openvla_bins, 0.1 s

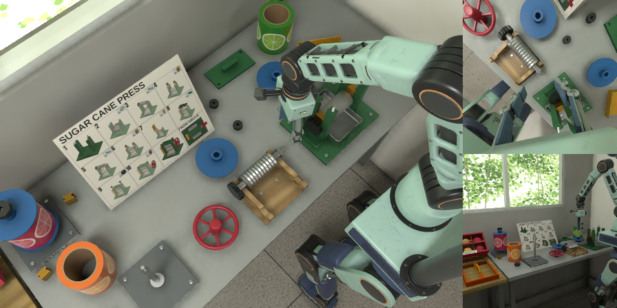R 152 -73 1132, 3 41 91, -30 -87 40, 70. Base. Camera 1982, -1 -41 -91

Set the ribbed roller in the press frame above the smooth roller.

114 141 130 129 121 116 129 128 128 128
